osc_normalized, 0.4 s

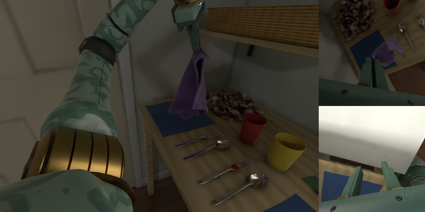R 450 -216 199, -1 0 -100, -87 -50 1, 39. L 454 493 398, 39 16 -91, -63 -68 -39, 4. Base. Head 69 31. Camera 179 84 484, 31 79 -52, 93 -36 0

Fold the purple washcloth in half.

[0.000, 0.000, 0.000, 0.000, 0.000, 0.000, 0.29, 0.001, -0.437, 0.002, -0.122, -0.033, -0.026, 0.89, 0.000, 0.000, 0.000, 0.000, 0.000]
